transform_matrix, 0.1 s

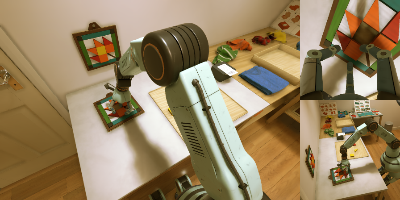R 513 135 57, -2 24 -97, 16 -96 -24, 55, tips 0 -35 146, 31 18 147, -31 18 146. Base. Camera 45 178 664, 58 -27 -77, -43 -90 0
matrix: 0.987 0.158 -0.019 0.513 0.157 -0.957 0.243 0.135 0.021 -0.243 -0.970 0.057; gripper: 0.055; thumb: 0.000 -0.035 0.146; index: 0.031 0.018 0.147; middle: -0.031 0.018 0.146
base: 0.000 0.000 0.000

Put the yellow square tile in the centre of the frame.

matrix: 0.990 0.139 -0.015 0.497 0.139 -0.960 0.243 0.096 0.020 -0.243 -0.970 0.069; gripper: 0.056; thumb: 0.000 -0.036 0.146; index: 0.032 0.018 0.147
